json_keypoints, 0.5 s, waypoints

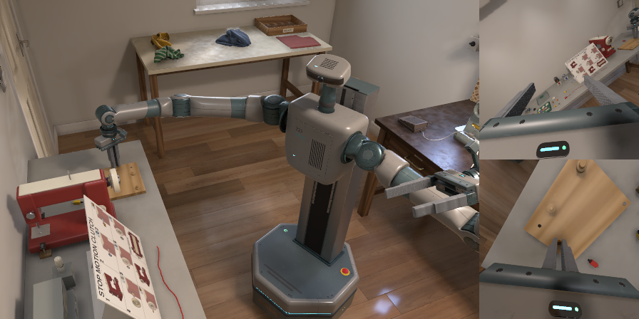R 639 -675 47, 0 0 -100, 99 12 0, 11. L 488 508 514, 81 -55 -22, -59 -70 -40, 128. Base. Camera 1283 722 1149, -58 -56 -59, -71 71 3
{"right": {"points": [638.7, -674.6, 166.6, 623.8, -676.4, 46.6, 654.2, -672.7, 46.6]}, "left": {"points": [391.2, 573.9, 539.7, 444.5, 456.0, 483.8, 531.4, 559.8, 543.5]}, "base": [0.0, 0.0, 0.000]}

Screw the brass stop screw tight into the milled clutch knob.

{"right": {"points": [623.5, -606.7, 224.7, 636.1, -629.2, 107.1, 655.4, -624.6, 110.0]}, "left": {"points": [391.1, 574.1, 539.4, 444.4, 456.2, 483.6, 531.3, 560.0, 543.4]}}
